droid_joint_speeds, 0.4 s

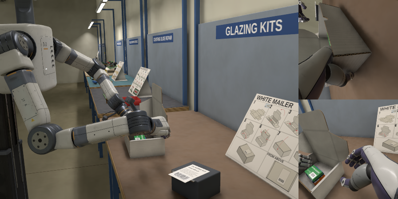R joints 19 13 5 83 74 -78 -17, 562 -148 143, -16 75 -64, 90 38 21, 38, tips 14 21 124, 21 73 125, 4 73 125, -13 74 122, -28 76 109. L joints 54 53 -100 106 6 -26 11, 505 179 22, 57 19 -80, -22 97 8, 4, tips 15 -37 124, 20 -55 125, 4 -56 125, -13 -56 121, -28 -55 109. Torso joints 848. Base. Camera 522 -1240 480, 2 98 -18, 100 -3 -3

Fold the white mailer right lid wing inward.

[0.03, 0.04, 0.04, -0.17, 0.14, 0.13, 0.50, 0.56, 0.002, -0.007, 0.000, 0.000, 0.005, 0.000, 0.000, 0.005, 0.000, 0.000, 0.005, 0.000, 0.000, 0.005, 0.000, 0.00, 0.00, 0.00, 0.00, 0.00, 0.00, 0.00, 1.00, 0.000, 0.000, 0.000, 0.000, 0.000, 0.000, 0.000, 0.000, 0.000, 0.000, 0.000, 0.000, 0.000, 0.000, 0.000, 0.000, 0.000, 0.000, 0.000]
